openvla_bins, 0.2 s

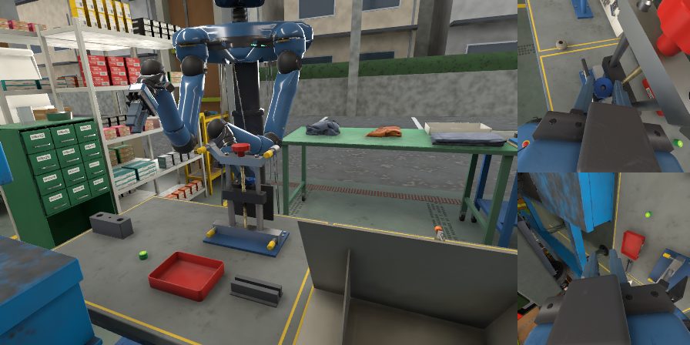R -363 -136 812, -7 88 -47, 13 48 87, 22. L -32 16 899, 51 76 -40, -77 19 -61, 35. Base. Camera 1231, -4 -95 -31

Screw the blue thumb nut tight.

128 128 128 128 128 128 59 128 128 128 128 127 128 1 128 128 128
